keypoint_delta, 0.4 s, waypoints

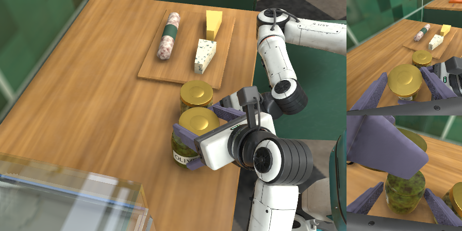R 15 675 439, -81 58 -7, -9 0 100, 106. L 31 542 410, -39 57 72, 88 0 48, 87. Camera 1620, -3 79 62, 100 4 0

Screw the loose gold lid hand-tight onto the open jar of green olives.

R500500500497501530502500471 L500500500492500495509500505
